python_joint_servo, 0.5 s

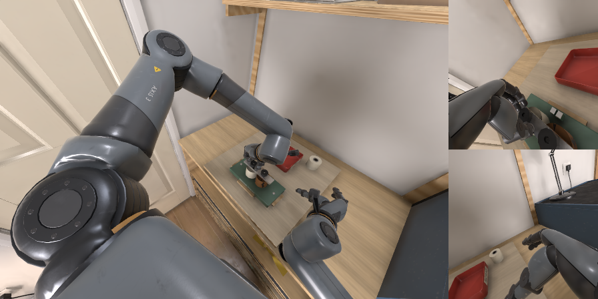R joints 7 36 -56 128 -36 -87 144, 490 -94 166, 71 39 -59, 48 -88 0, 96, tips 17 -13 122, 29 106 123, 6 107 125, -13 40 67. L joints 102 51 -112 105 -111 77 -52, 518 151 127, -1 0 -100, -65 -76 0, 37, tips 16 -20 123, 26 -74 125, 6 -74 125, -13 -40 67. Torso joints 675. Base. Camera 117 43 639, 57 37 -73, 55 -84 0
right.servo_j([0.127, 0.627, -0.985, 2.232, -0.624, -1.510, 2.512])
right.gripper.move(0.096)
right.move_thumb(0.017, -0.013, 0.122)
right.move_index(0.029, 0.106, 0.123)
right.move_middle(0.006, 0.107, 0.125)
right.move_ring(-0.013, 0.040, 0.067)
left.servo_j([1.773, 0.890, -1.956, 1.825, -1.934, 1.342, -0.911])
left.gripper.move(0.037)
left.move_thumb(0.016, -0.020, 0.123)
left.move_index(0.026, -0.074, 0.125)
left.move_middle(0.006, -0.074, 0.125)
left.move_ring(-0.013, -0.040, 0.067)
torso.move(0.675)
base.move(0.000, 0.000, 0.000)

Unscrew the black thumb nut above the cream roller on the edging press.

right.servo_j([0.128, 0.626, -0.984, 2.230, -0.623, -1.510, 2.512])
right.move_index(0.029, 0.106, 0.124)
left.servo_j([1.763, 0.882, -1.959, 1.819, -1.941, 1.337, -0.905])
left.move_thumb(0.017, -0.020, 0.123)
